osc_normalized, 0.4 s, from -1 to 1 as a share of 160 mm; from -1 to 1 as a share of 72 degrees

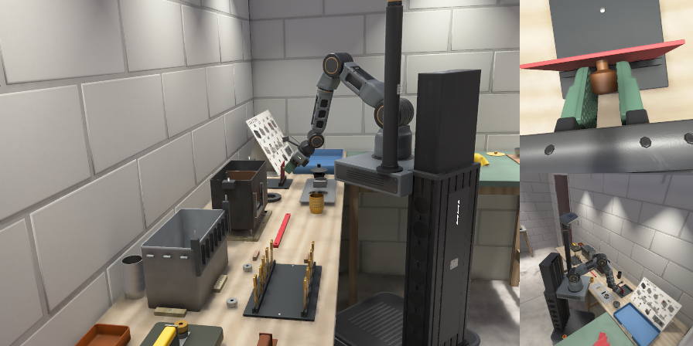R 524 145 75, 48 46 -74, 69 -72 0, 22. Base. Camera -1037 1393 594, 79 -55 -26, -58 -81 -4

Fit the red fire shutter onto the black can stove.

[0.009, -0.104, 0.217, -0.002, 0.059, -0.053, 0.82, 0.000, 0.000, 0.000]
